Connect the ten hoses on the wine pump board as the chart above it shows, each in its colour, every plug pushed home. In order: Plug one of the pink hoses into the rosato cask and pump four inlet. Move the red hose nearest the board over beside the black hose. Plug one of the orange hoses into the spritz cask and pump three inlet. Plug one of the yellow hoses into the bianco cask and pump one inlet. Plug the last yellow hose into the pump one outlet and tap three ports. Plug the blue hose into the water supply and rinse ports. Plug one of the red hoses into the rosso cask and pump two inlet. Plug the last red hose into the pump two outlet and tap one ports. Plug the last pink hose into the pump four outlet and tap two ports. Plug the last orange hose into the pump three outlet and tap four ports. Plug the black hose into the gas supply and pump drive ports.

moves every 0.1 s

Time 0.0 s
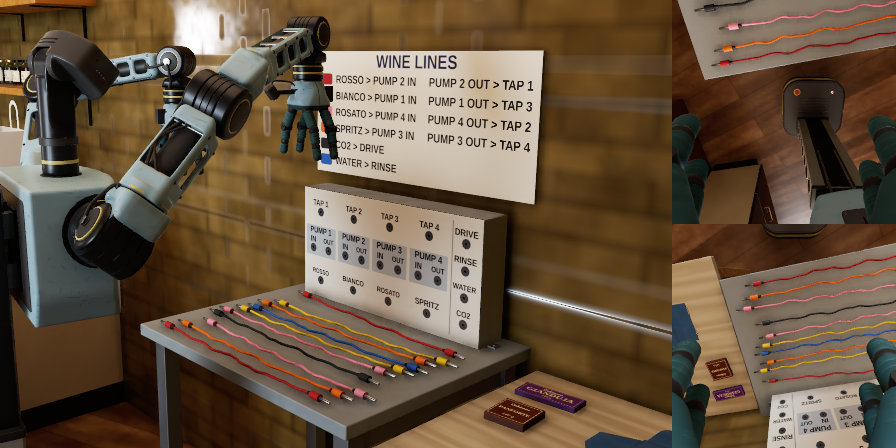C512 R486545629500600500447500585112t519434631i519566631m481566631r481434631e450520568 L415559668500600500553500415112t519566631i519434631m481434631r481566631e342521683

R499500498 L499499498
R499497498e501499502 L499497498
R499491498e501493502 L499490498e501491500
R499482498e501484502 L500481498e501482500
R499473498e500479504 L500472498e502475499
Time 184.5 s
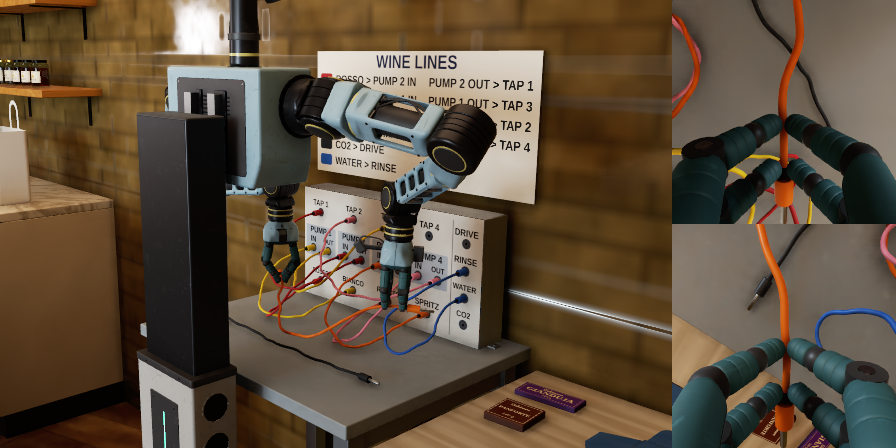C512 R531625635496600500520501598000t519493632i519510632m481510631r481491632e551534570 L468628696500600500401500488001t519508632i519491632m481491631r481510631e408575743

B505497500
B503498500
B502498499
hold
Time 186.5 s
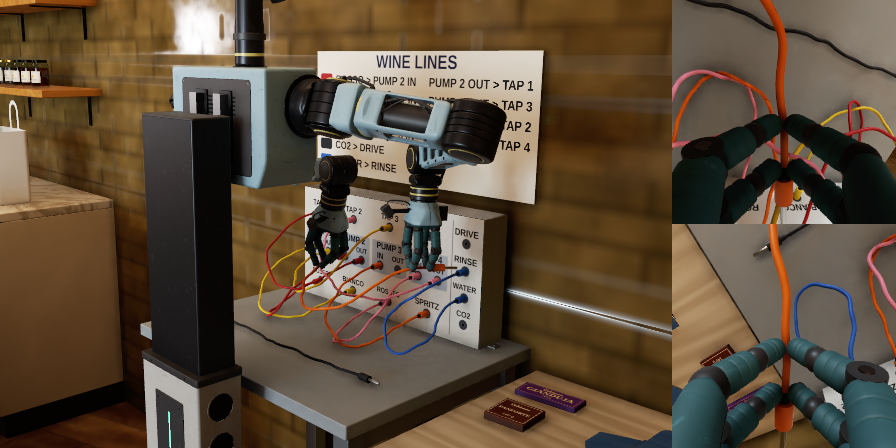C512 R545606644497600496472503596000t519494632i519510632m481510631r481491631e556531573 L494615686485597521418476552000t519508632i519491632m481491631r481510631e457566737

R511475510502482499500 L534499503505522506500t500488495i500516493m500512495r500487495e539467490
R511474510503482498500 L537503507505522506500t500487494i500517492m500513494r500486494e537465488
R511474509503482498500 L540508513505521506500i500519491m500515493r500484493e532468486
R510478508503485499500 L542514521503515505500t500486493i500520490r500483492
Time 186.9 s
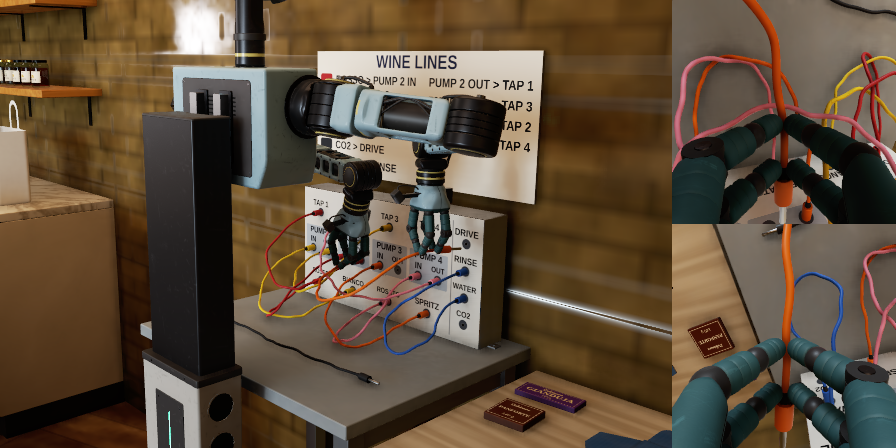C512 R549597647500600499453501588000t519494632i519510632m481510631r481491631e556529573 L507617689484594530435467568000t519508632i519491632m481491631r481510631e469555733

R507483506502488499500 L540521529501508505500
R503490504 L535526534499500504500
L528529536498495503500
R499498501500499500500 L521526532
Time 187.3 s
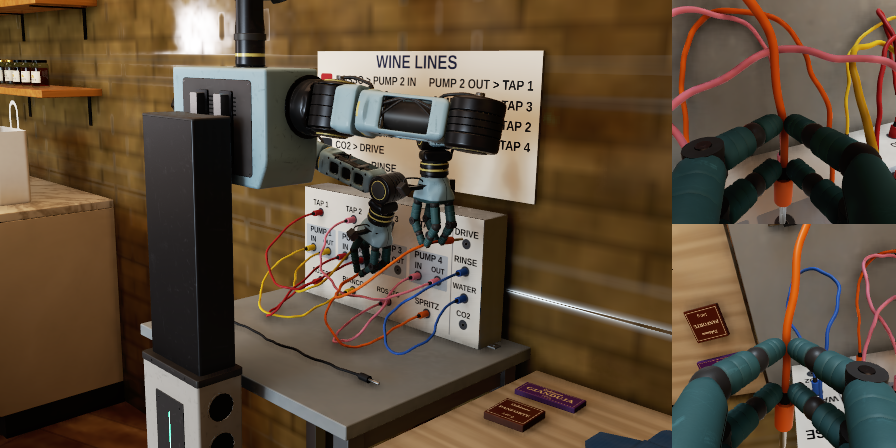C512 R551594648500600500446500584000t519494632i519510632m481510631r481491631e556528573 L519625699478593530438463569000t519507632i519491632m481491631r481509631e473554729

L514521525
L507513515
R498499500
L499502503
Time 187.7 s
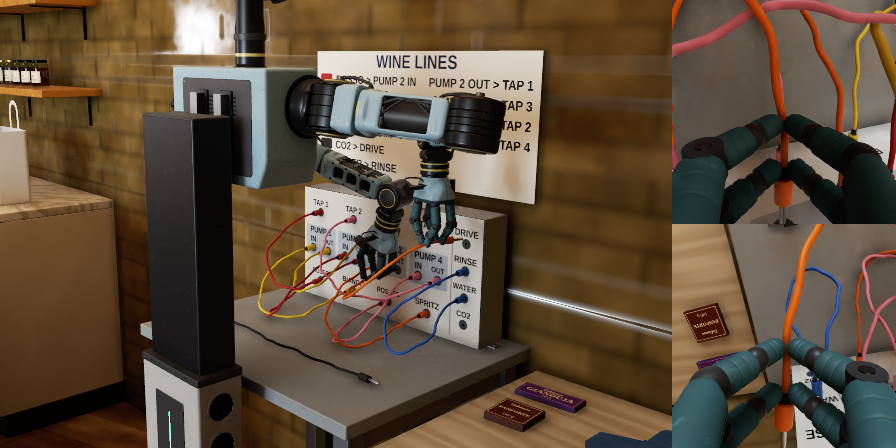C512 R551594648500600500446500584000t519494632i519510632m481510631r481491631e556528573 L522630704478593529437464568000t519507632i519491632m481491631r481509631e473555728

Lt500489495i500515493m500511495r500488495
Lt500492497i500510496m500507497r500493497
hold
Lt500492496
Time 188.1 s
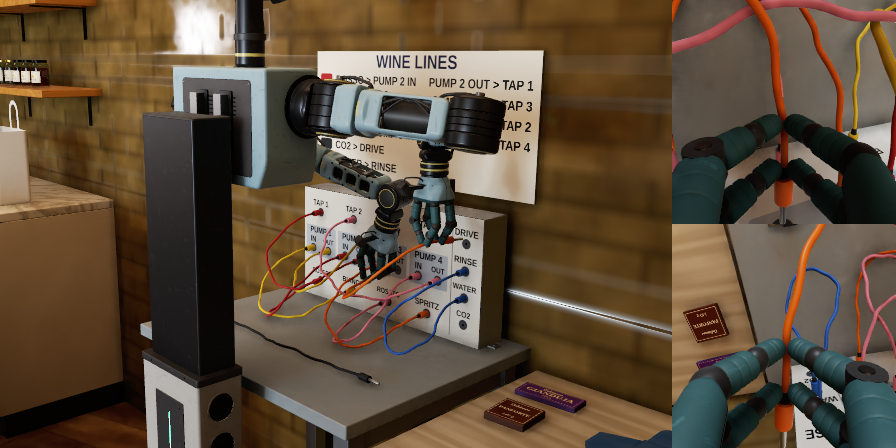C512 R551594649500600500446500584000t519494632i519510632m481510631r481491631e556528573 L522630705478593529436464568000t519508632i519491632m481491631r481510631e472555728

hold
L497499500
hold
hold
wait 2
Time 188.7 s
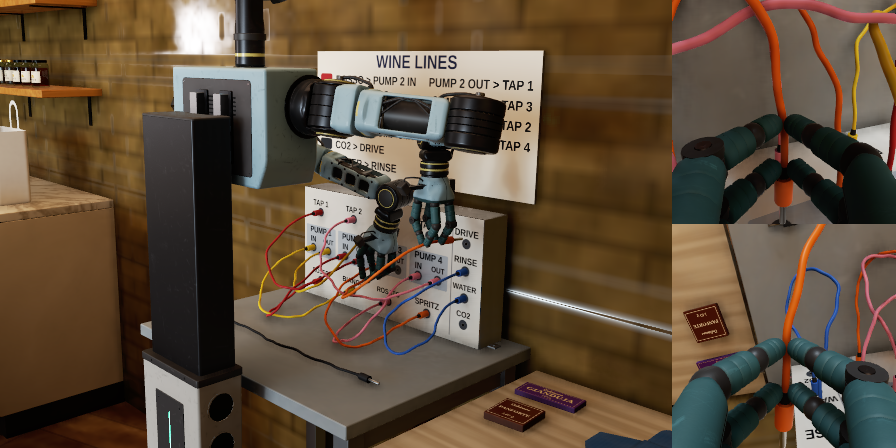C512 R551594648500600500446500584000t519494632i519510632m481510631r481491631e556528573 L522630705478593529436464568000t519508632i519491632m481491631r481510631e472555729

L503498502499498501500
L507497504499497501500
L508499506
L507501508
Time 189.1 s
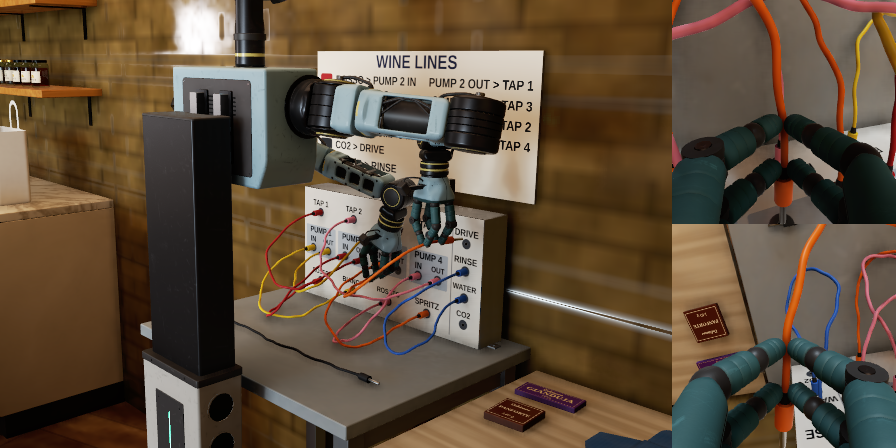C512 R551594648500600500446500584000t519494632i519510632m481510631r481491631e556528573 L524629706477593527435464567000t519508632i519491632m481491631r481510631e473555727

L506501508
L506499507
L504499505
L502499503
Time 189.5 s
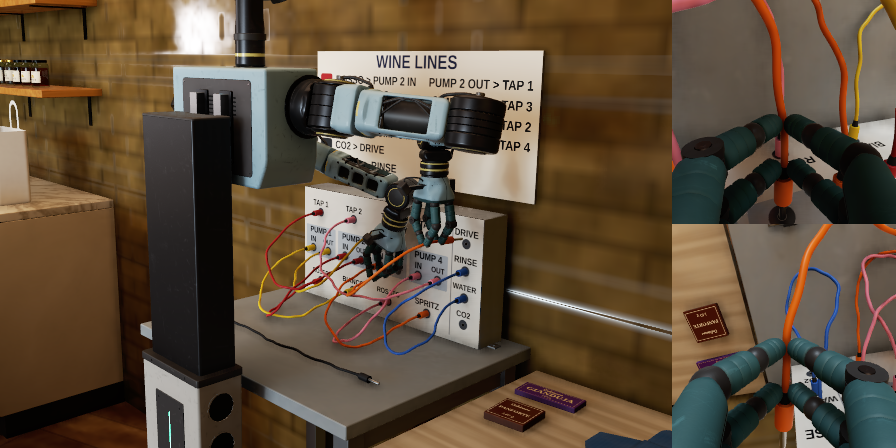C512 R551594649500600500446500584000t519494632i519510632m481510631r481491631e556528573 L526630708477593527435464567000t519508632i519491632m481491631r481510631e474554726

hold
hold
hold
L503500505
L507501509
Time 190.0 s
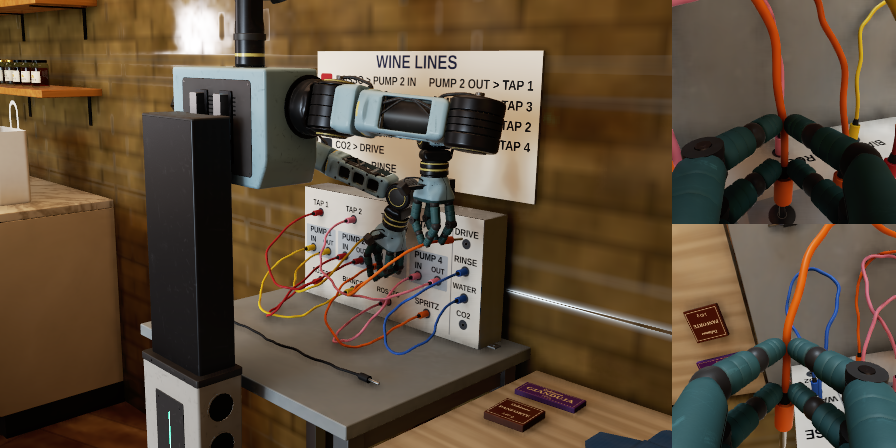C512 R551594648500600500446500584000t519494632i519510632m481510631r481491631e556528573 L527630709477593527435464567000t519507632i519491632m481491631r481510631e474554726

L511502513t500491496i500512495r500491496
L513502515t500490496i500513494m500509496r500489495
L512501514t500489495i500515493m500511495r500488494
L513501516t500488494i500517492m500512494r500486493
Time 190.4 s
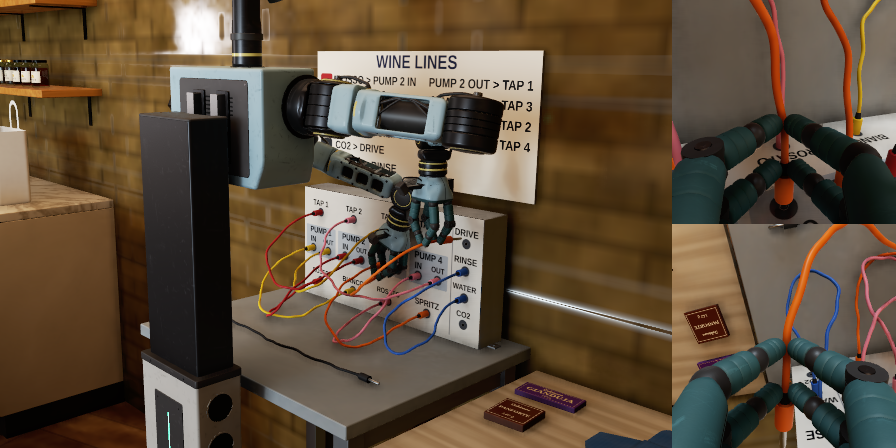C512 R550594647500600500446500584000t519494632i519510632m481510631r481491631e556528573 L530630711476593527435464567000t519507632i519491632m481491631r481510631e476554723

L512501515t500487494i500518491m500514493r500484493
Lt500486493i500520490m500515492r500483492
Lm500515493
hold
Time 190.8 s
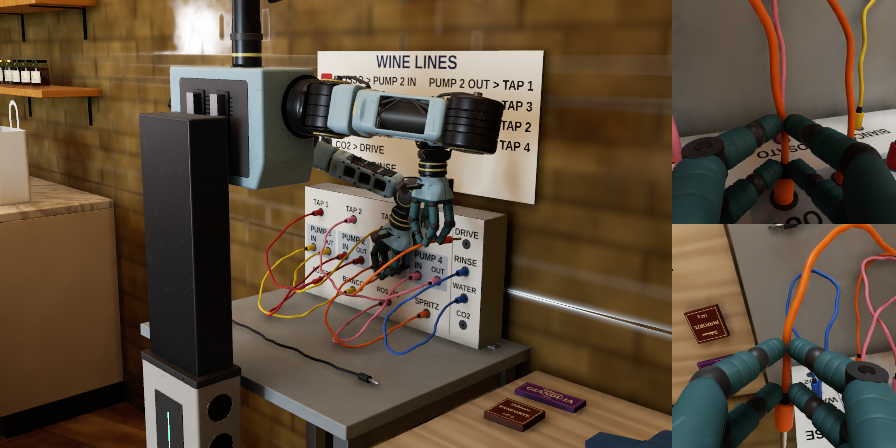C512 R550594648500600500446500584000t519494632i519510632m481510631r481491631e556528574 L531630712476593527435464567000t519507632i519491632m481492630r481510631e476554722

hold
hold
hold
hold
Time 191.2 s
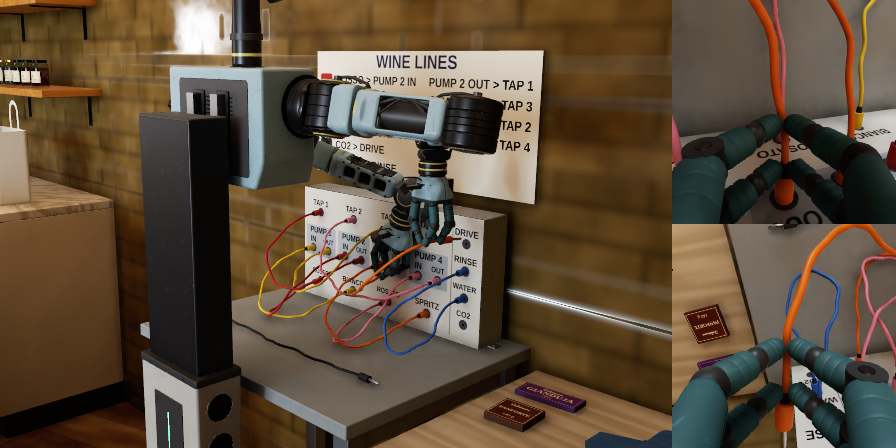C512 R550594648500600500446500584000t519494632i519510632m481511631r481492631e556528574 L531630712476593527435464567000t519507632i519491632m481492630r481510631e476554722

hold
hold
hold
hold
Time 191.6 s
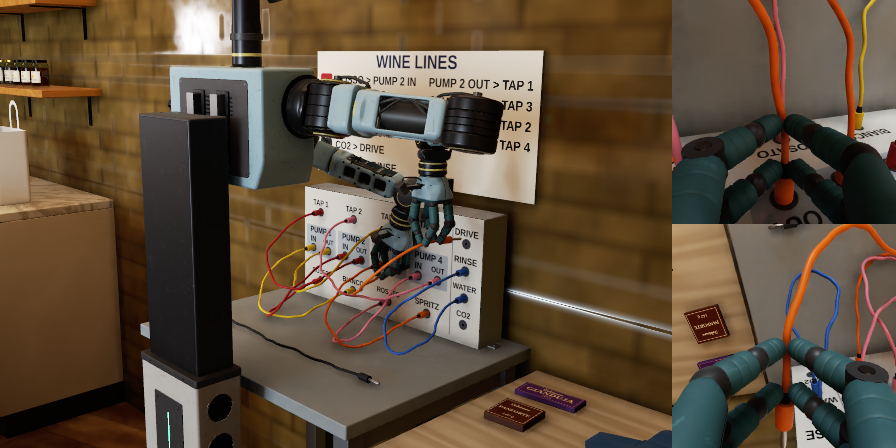C512 R550594648500600500446500584000t519494632i519510632m481511632r481492631e556528574 L531630712476593527435464567000t519507632i519491632m481492630r481510631e476554722

hold
L502501505t500488494i500517491m500513494r500485493
Rm500491496 L500499502t500496496i500508495m500505497r500493496
L498497498t500505499i500497498m500496500r500502499
L496492494500499500500t500508499i500493499m500493501r500505500
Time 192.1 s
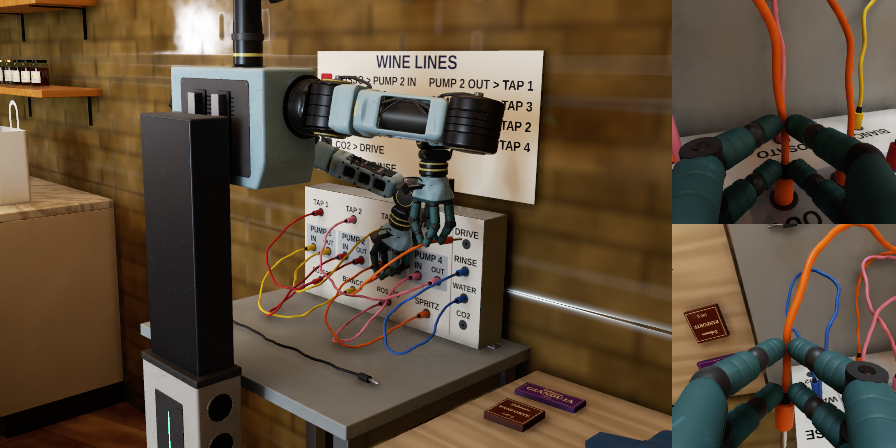C512 R550594648500600500446500584000t519494632i519510632m481511632r481492631e556528574 L531630712477593527435464567000t519508631i519491631m481491630r481511631e476554723

L492482486t500508500i500492500m500493501r500505500e500492508
L487471477499499500500i500494501
L480461470498499499500t500502500i500498500
R496498499 L473456467497498499500
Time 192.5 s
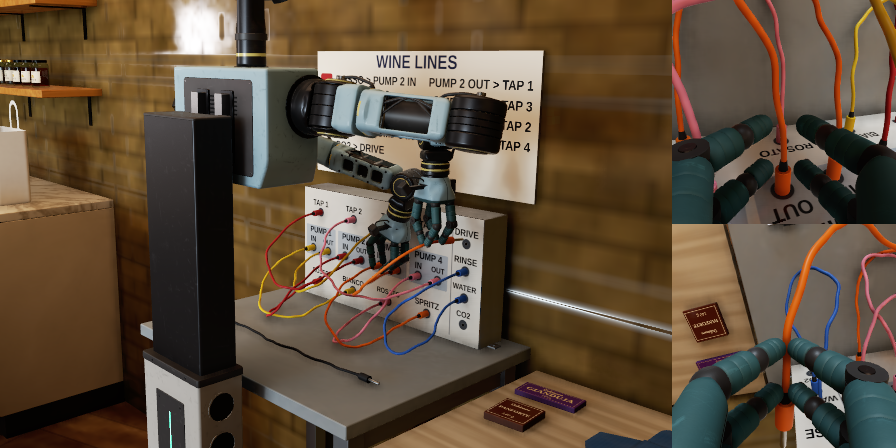C512 R551594649500600500446500584000t519494632i519510632m481511632r481492631e556528573 L528622706477594526434465567016t519516631i519484631m481484631r481516631e475551727

R494498504500499500500 L462459473496493498500m500501500
R490498510500498500500 L453466482495487497500m500501500e480493535
R486498515500497499500 L445478495495482497500e473491542
R483498517500496499500 L441487505496479497500
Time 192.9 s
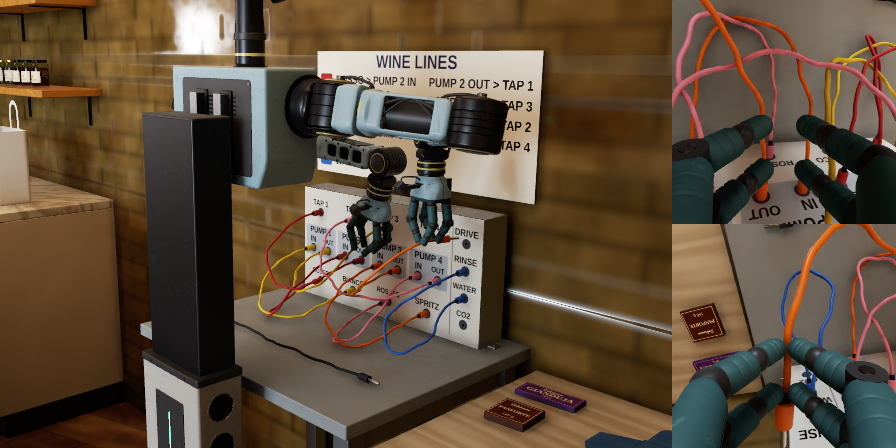C512 R549594651500600500445500583000t519494632i519510632m481511632r481492631e558528576 L515611699479596520426472560015t519516631i519485631m481485631r481516631e469548738

R482497517501496499500 L440495511496477498500
R482497517501496499500 L441499514497476498500
R482497516501496499500 L442503515497476497500
R482497516501496500500 L443506517498476497500
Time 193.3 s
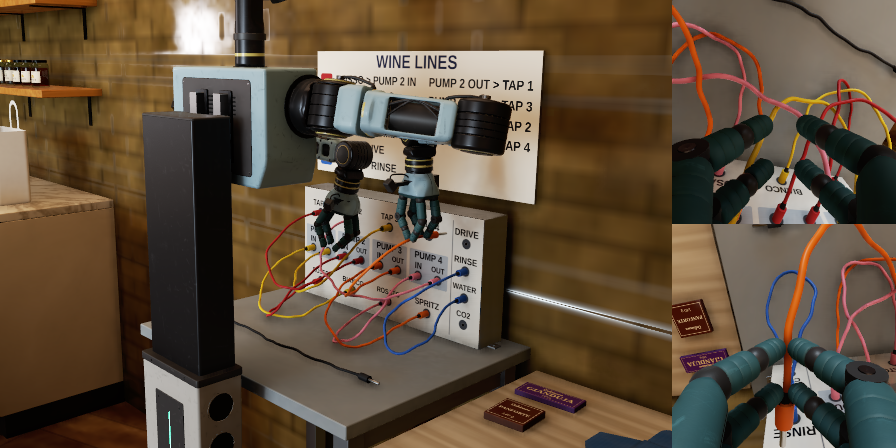C512 R543593656501600501441500581000t519494632i519510632m481511632r481492631e561530582 L497610703480597511411477540015t519516631i519485631m481485631r481516631e454549751

R482497517501496500500 L444510518498476497500
R482497517500496500500 L444513520498476497500
R482497518500496499500 L445517521499476496500
R481497517500496499500 L445520522499476496500
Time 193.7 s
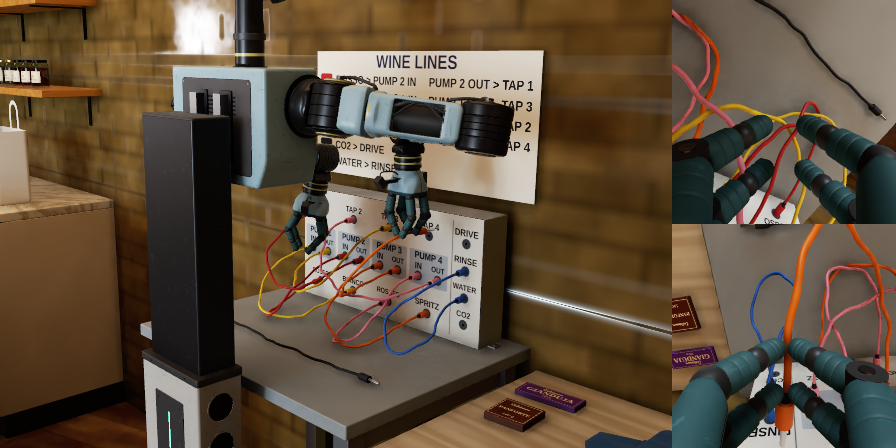C512 R538592662502600501437500578000t519494632i519510632m481511632r481492631e564531590 L479614709483598503403482515015t519516631i519485631m481485631r481516631e433551759

R481497517501496500500e506501528 L447525523500477496500
R482497517501496500500 L448528523500477496500
R483498517501496500500 L449531524500477496500
R483498516501496500500 L449532525500477496500
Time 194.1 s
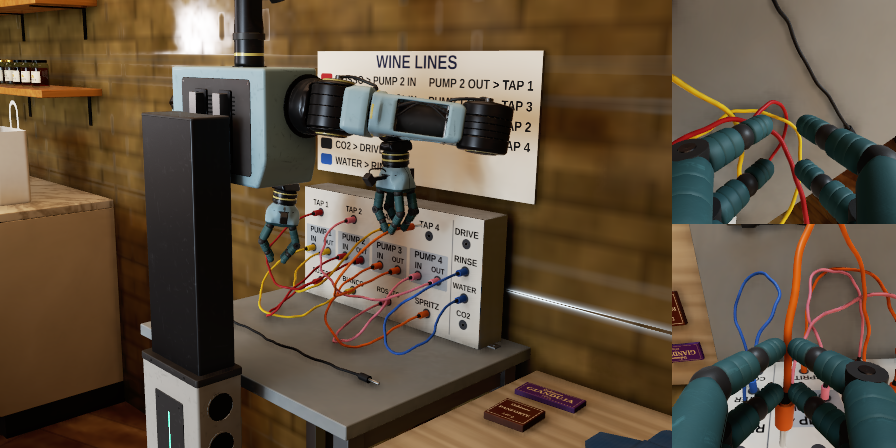C512 R532591668502600502434500575000t519494632i519510632m481511632r481492631e566532599 L462623716488599499401487489015t519516631i519484631m481485631r481516631e410549761

R485499516501496499500 L449533525501477496500
R487500517 L448533525502477495500
R493504518501497500500 L448533524502477495500
R499507518501498500500 L448532523502478496500
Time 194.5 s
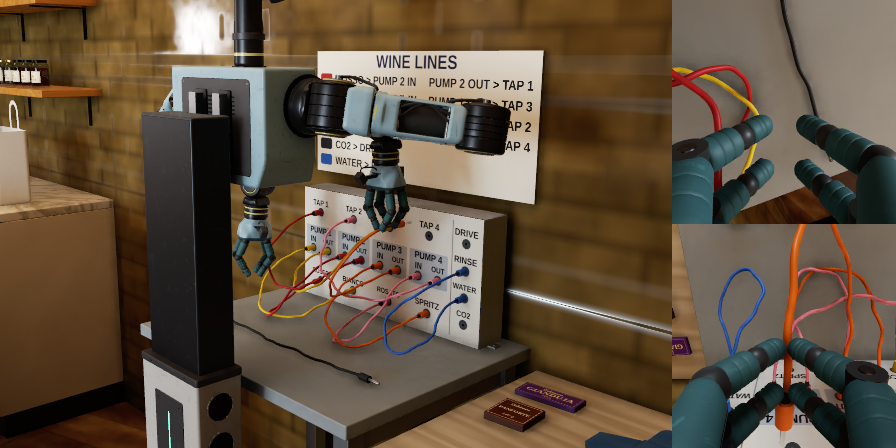C512 R528592674503600502431500572000t519494632i519510632m481511632r481492631e567533608 L446634725493600497407493463015t519516631i519484631m481485631r481516631e390543757

R507512519501498500500 L449531521502478496500
R514515519 L450530520503479496500
R520519520t500509496i500487495m500489496r500509496 L452528518503479496500
R522521520t500510495i500485493m500488495r500511495 L456525516503481497500
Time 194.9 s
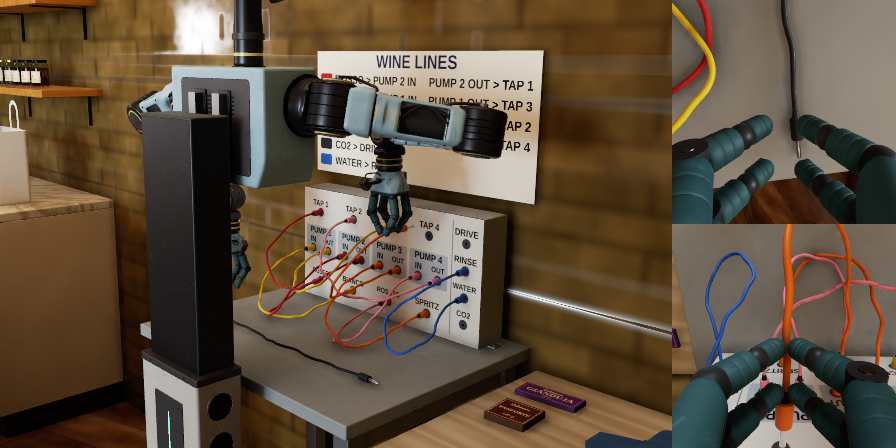C512 R531596680503600503430500571000t519494632i519510632m481511632r481492631e566535612 L431643731498600498417497444015t519516631i519484631m481485631r481516631e379536753

R521521519t500511494i500484492m500486493r500512494 L468518511502487498500
R518518515t500512494i500482491m500485493r500514493 L482510506501493499500
R512512509t500513494i500481491m500483492r500515493
Rt500514493i500480490r500516492
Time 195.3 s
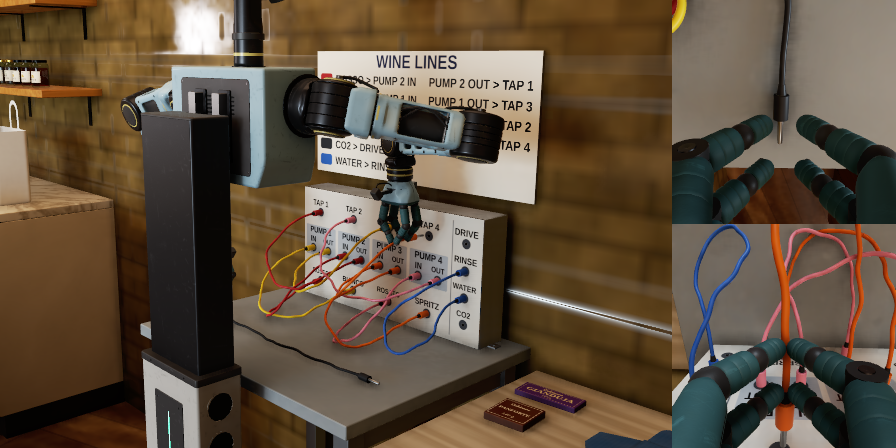C512 R538603687502600502430500571000t519494632i519510632m481510631r481492631e566538615 L421649735500600500427500432015t519516631i519484631m481485631r481516631e377534751

hold
Rt500511495i500485493m500487494r500511495
Rt500508497i500489496m500491497r500507497
hold
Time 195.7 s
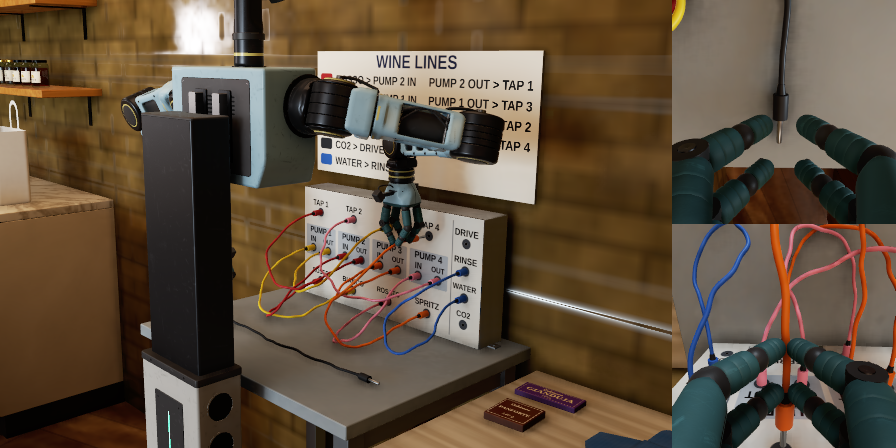C512 R538603687503600503430500571000t519494632i519510632m481510631r481492631e566538615 L421649735500600500427500432015t519516631i519484631m481485631r481516631e377534751

hold
Rm500491496
L501500498
R500499498
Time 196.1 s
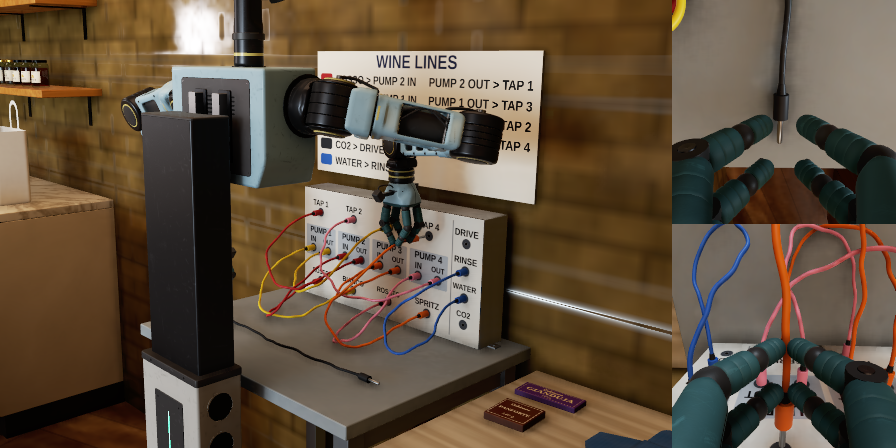C512 R538603687503600503430500571000t519494632i519510632m481510632r481492631e566538615 L421649735500600500427500432015t519516631i519484631m481485631r481516631e377534751

hold
hold
L500499499
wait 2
R504499501499499500500
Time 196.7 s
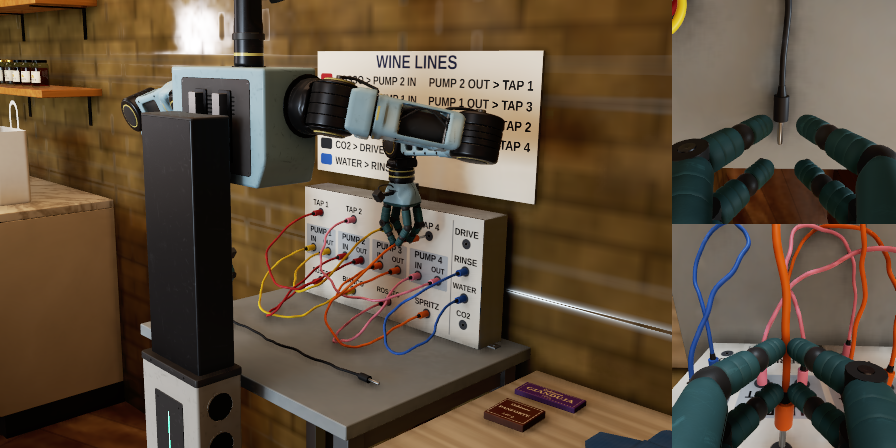C512 R538603687503600503430500571000t519494632i519510632m481510631r481492631e566538615 L421649735500600500427500432015t519516631i519484631m481485631r481516631e377534751

R507499503499498501500
R509500505
R508501506
R508501506i500489495e500497506
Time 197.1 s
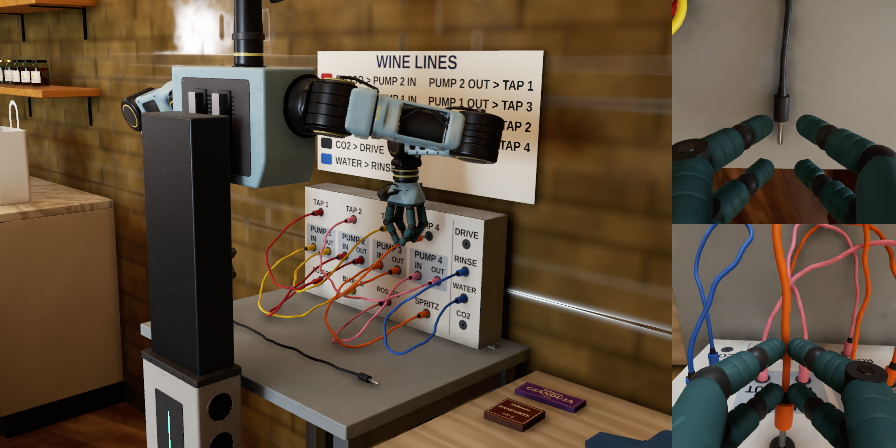C512 R541603688502600502429500570000t519494632i519510632m481510631r481492631e566538616 L422649735500600500427500432015t519516631i519484631m481485631r481516631e377534751

R507500505
R505499503500500499500
R503499501
hold
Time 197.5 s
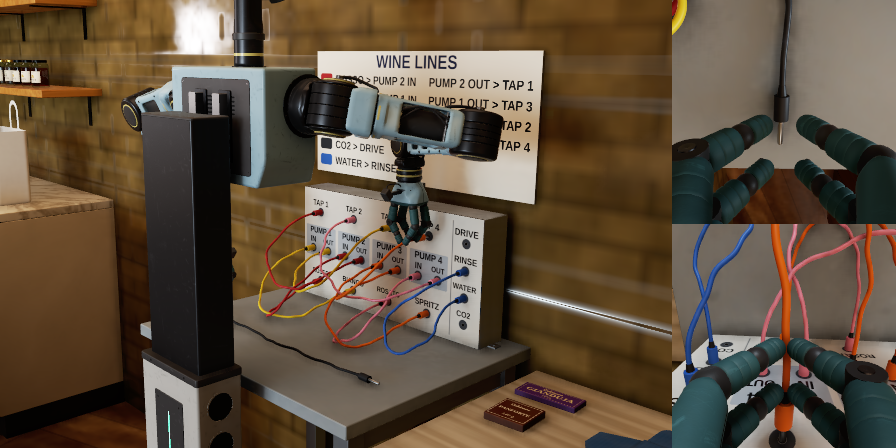C512 R543603690502600502428500570000t519494632i519510632m481510631r481492631e566537617 L421649735500600500427500432015t519516631i519484631m481485631r481516631e377534751

hold
hold
hold
R505501503
R509501507t500509496i500488495m500491496r500509496
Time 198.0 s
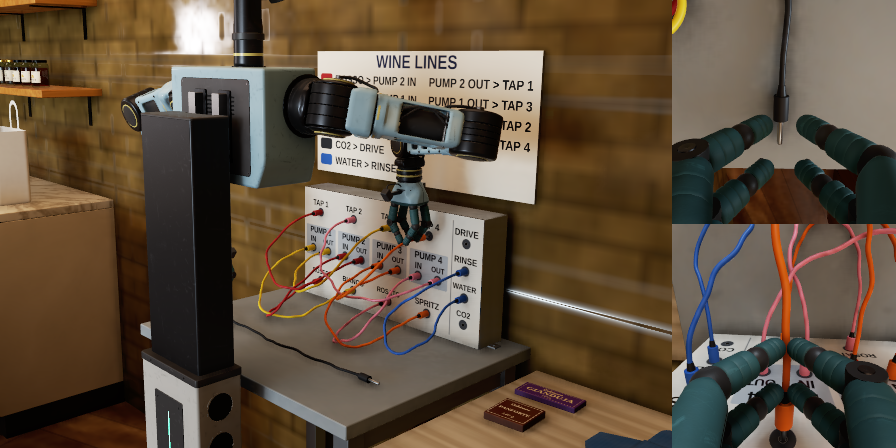C512 R543603690502600502428501570000t519494632i519510632m481510631r481492631e566537617 L421649735500600500427500432015t519516631i519484631m481485631r481516631e377534751

R513502511t500510495i500486494m500489495r500510495
R515502513t500511495i500485493m500487495r500512495
R515502513t500509496i500488495m500491496r500509496
R517502514i500487494m500489496r500510496
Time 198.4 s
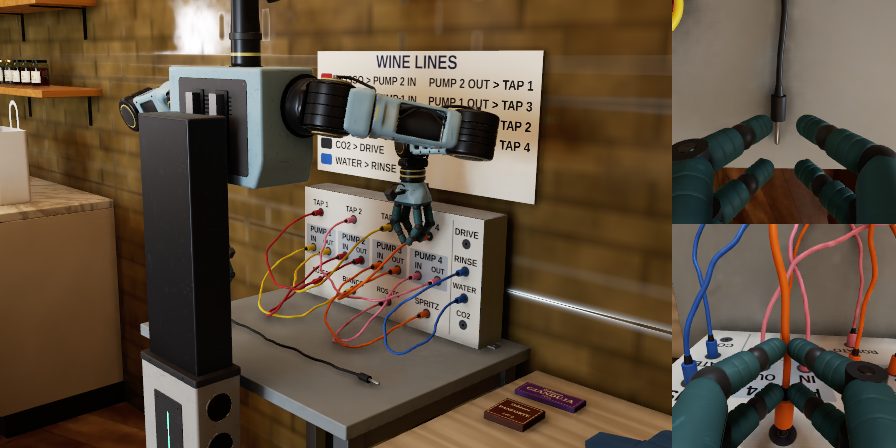C512 R545604692502600501428501570000t519494632i519510632m481510631r481492631e565537620 L421649734501600500427501432015t519516631i519484631m481485631r481516631e377534751

R517502514m500490496
Ri500488495m500491496r500509496
hold
Ri500487494m500489496r500510496
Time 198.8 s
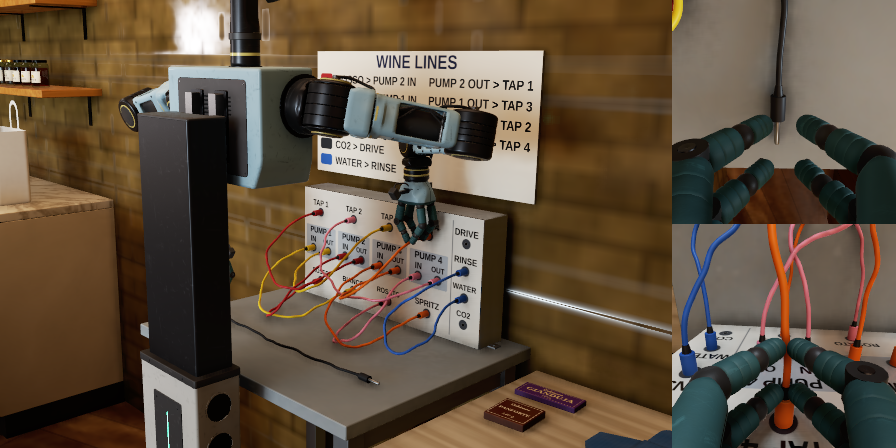C512 R547604694502600501428501570000t519494632i519510632m481510631r481492631e565537621 L421649734501600500427501432015t519516631i519484631m481485631r481516631e377534751

Rt500510495i500485493m500488495r500511495
Rt500511495i500484493m500487495r500512495
Rt500512494i500483492m500485494r500513494
R506502504t500510495i500485493m500487495r500511495
R503501501500500500500t500502497i500493496m500494497r500504498
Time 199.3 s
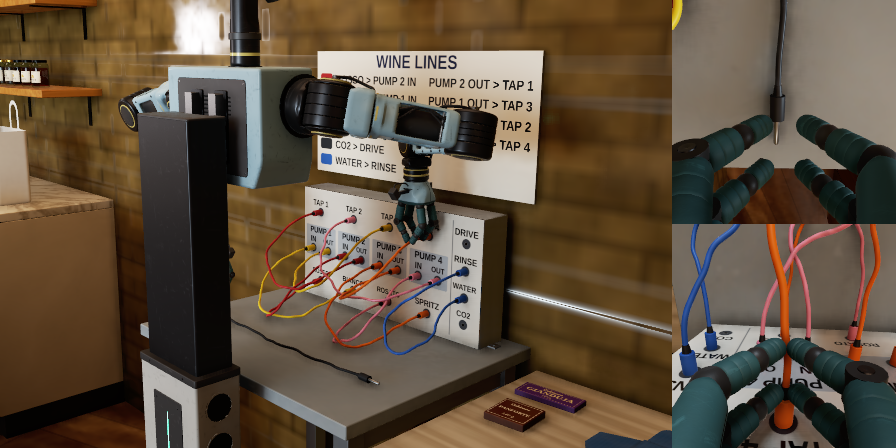C512 R547604694502600502428501570000t519494632i519510632m481510631r481492631e565537621 L421649734501600500427501432015t519516631i519484631m481485631r481516631e377534751

R500499498t500494499i500502498m500502499r500495500
R498496496t500491499i500506499m500505500r500493500
R492488491t500491500i500507500m500506500r500492500
R484476484499500500500t500495500r500493500
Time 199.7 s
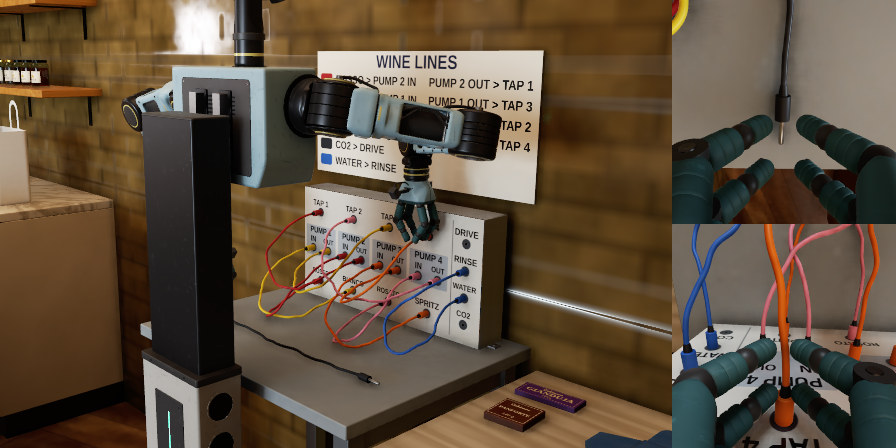C512 R547603694502600501428501570012t519486631i519513631m481514631r481486631e566537620 L422649735500600500427500432015t519516631i519484631m481485631r481516631e377534751

R475471474499502501500i500502500m500502500r500497500
R468473465499506501500r500500501
R468485460499512502500e502493477
R473500460498518502500r500501500
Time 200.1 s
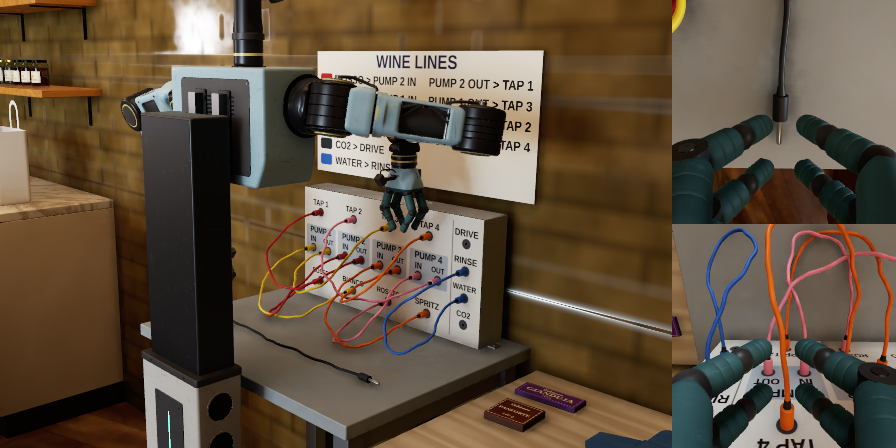C512 R539595686502600501431500572015t519484631i519515631m481516631r481483631e567534613 L421649735500600500427500432015t519516631i519484631m481485631r481516631e377534751

R479513462498522502500
R483521464499524501500
R485525466500524501500
R486526466500524500500
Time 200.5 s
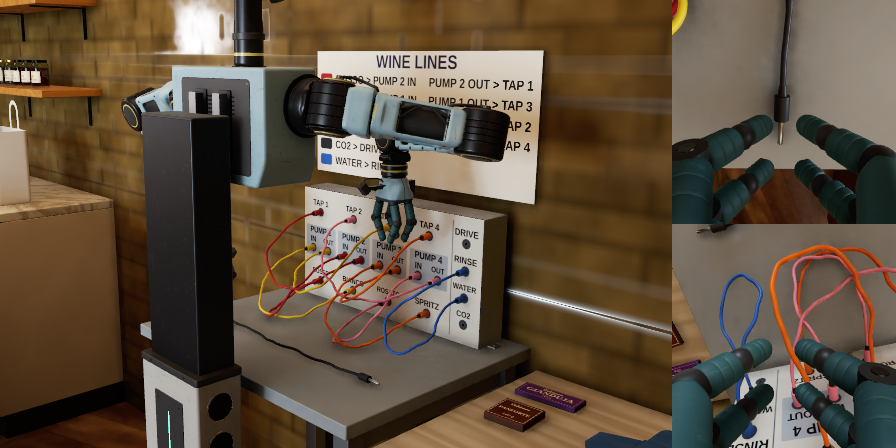C512 R532600673501600500453500588015t519484631i519515631m481516631r481484631e566536605 L422649735500600500427500432015t519516631i519484631m481485631r481516631e377534751

R487526467500524500500
R487526468499524500500
R488527468500524500500
R489527469500524501500 L500499500
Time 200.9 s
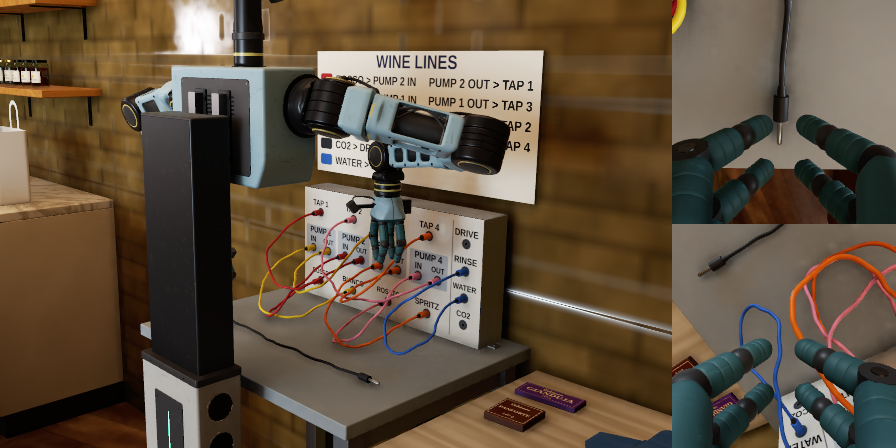C512 R528609662501600500479501598015t519484631i519515631m481516631r481484631e564540597 L421649735500600500427500432015t519516631i519484631m481485631r481516631e377534751

R489527468500524501500
R489528468500524500500
R489528468500524500500
R489528469500524500500
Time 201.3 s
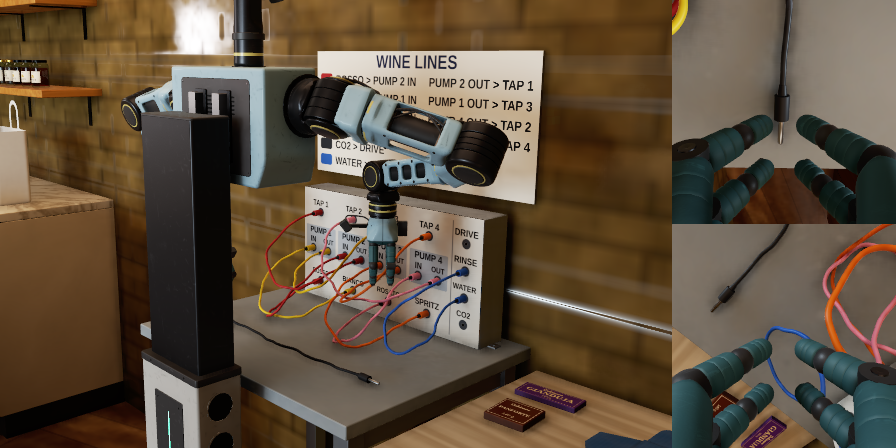C512 R524618652500600500507500600015t519484631i519515631m481516631r481484631e561543589 L422649735500600500427500432015t519516631i519484631m481485631r481516631e377534751

R490529469500524500500
R490530468500524500500
R491532468500524500500
R491534468500524500500
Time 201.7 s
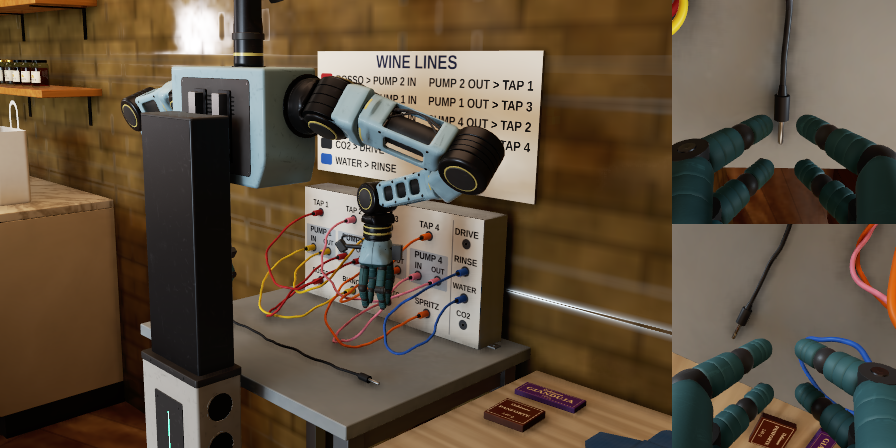C512 R521628642500600500534500594015t519484631i519515631m481516631r481484631e557545581 L422649735500600500427500432015t519516631i519484631m481485631r481516631e377534751

R490537468500523500500 L499500500
R491541467500523500500e491507489
R491541469500522500500e493508493
R493539472500521500500
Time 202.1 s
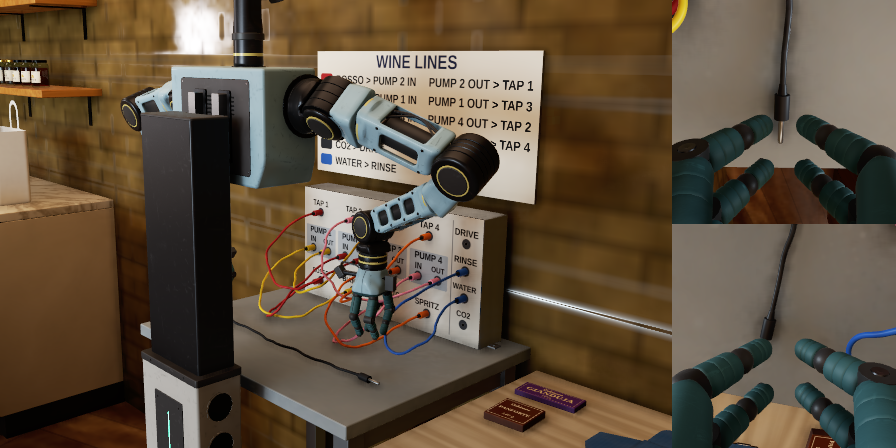C512 R519639633500600499555501583015t519484631i519515631m481516631r481484631e554547577 L421649735500600500427500432015t519516631i519484631m481485631r481516631e377534751

R494530479501516500500 L500499500
R496518487
R498507494
hold
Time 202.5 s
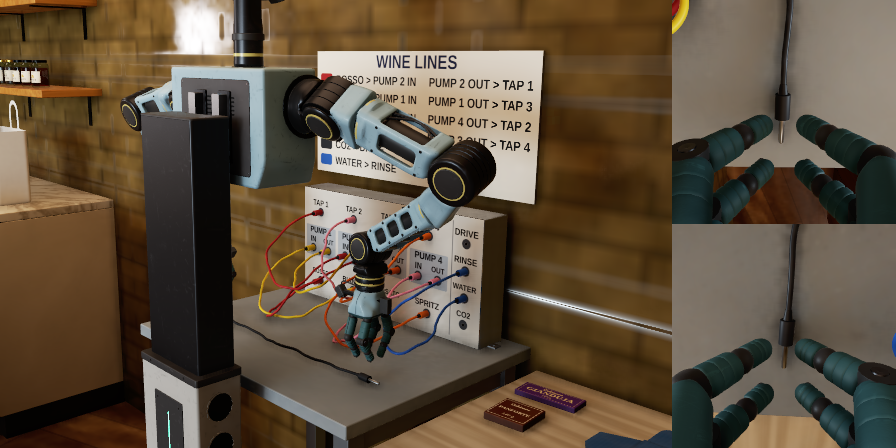C512 R517649627500600500569500573015t519484631i519515631m481516631r481484631e553549576 L422649735500600500427500432015t519516631i519484631m481485631r481516631e377534751

hold
hold
R495505506500502499500 L505505493500501500500
R491511512500505499500 L510510488500503500500
R486516518499506499500 L516516482
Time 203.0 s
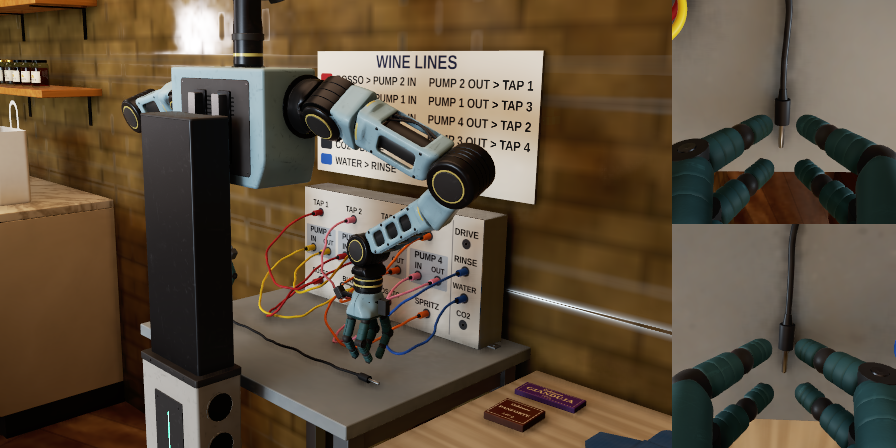C512 R516650628500600500570500571015t519484631i519515631m481516631r481484631e553551578 L423650734500600500426500433015t519516631i519484631m481485631r481516631e378536752

R483518521500506500500 L518518480500503500500
R482519519500505500500 L518519480
R484519517 L515519481500502500500
R488519511500501500500 L510519485
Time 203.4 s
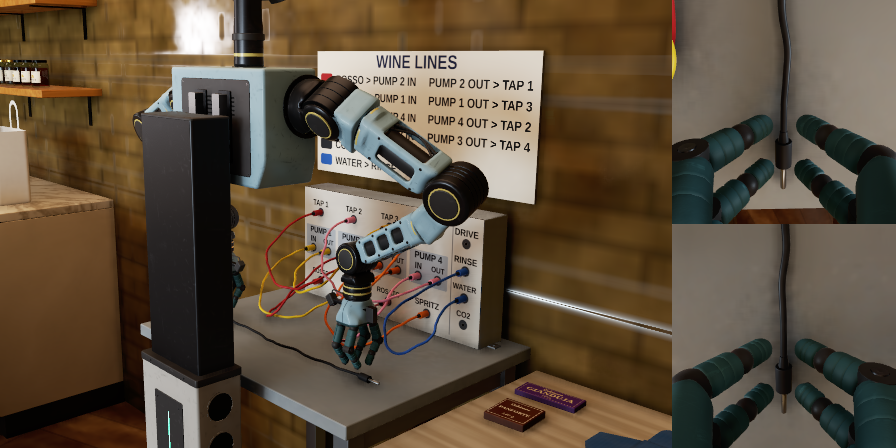C512 R511657635500600499574500567015t519484631i519515631m481516631r481484631e552560586 L429657728500600500424500435015t519516631i519484631m481485631r481516631e384545753

R493518507 L506518490
R496516503 L503516495e513512502
R499513500 L501512498e509508501
L500507499
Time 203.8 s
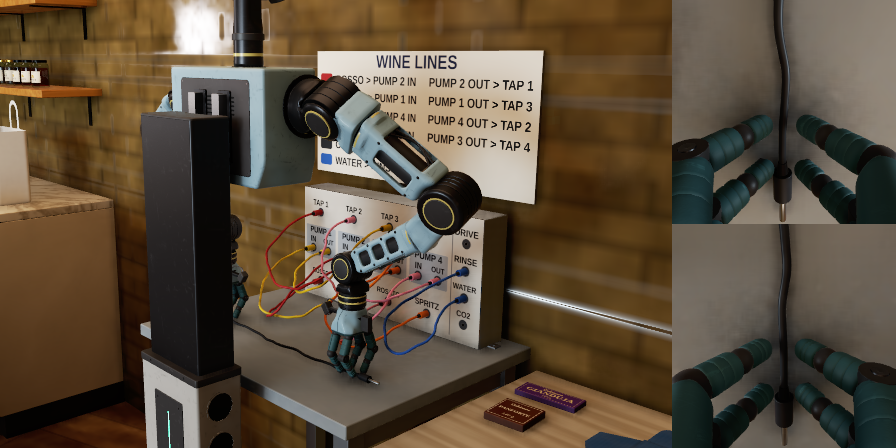C512 R509662637501600499574500567015t519484631i519515631m481516631r481484631e550565589 L430662726500600500424500435015t519516631i519484631m481485631r481516631e388550753

hold
R499501499 L499501499
Rt500505500i500496500m500495500r500504500 Lt500496500i500504500m500505500r500496500
hold
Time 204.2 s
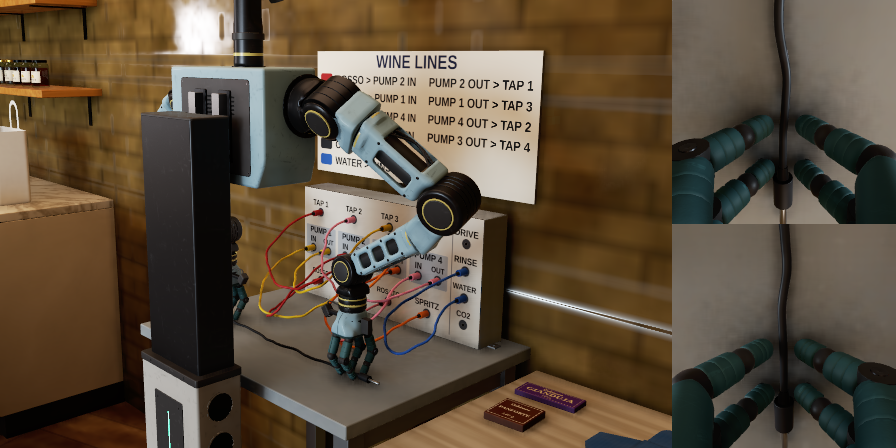C512 R509663637500600499574500567012t519486631i519514631m481514631r481486631e550565590 L430663726500600500424500435012t519514631i519486631m481486631r481514631e389551753

Ri500496500r500504500 Lt500496500m500505500r500496500
Rt500505500i500496500m500495500r500504500 Lt500496500i500504500m500505500r500496500
Rt500505500i500496500m500495500r500504500 Lt500496500i500504500m500505500r500496500
Ri500496500m500495500r500505500 Lt500496500i500504500m500503500r500496500
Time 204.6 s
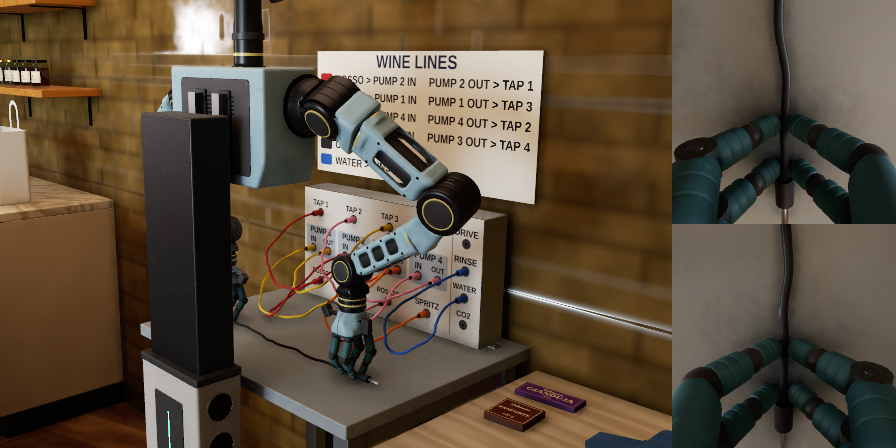C512 R509663637500600500574500567003t519491631i519510631m481510631r481489631e550565590 L430663726500600500424500435004t519510631i519490631m481490632r481511631e389551753

Rt500505500i500495500m500501500r500499500 Lt500496500i500504500m500500499r500501500
R500501499t500506500i500494500 Lt500495500i500505500m500500499
Rt500506499 Lt500494500
Rt500503499i500497499m500498500r500502500 Lt500494500i500506500
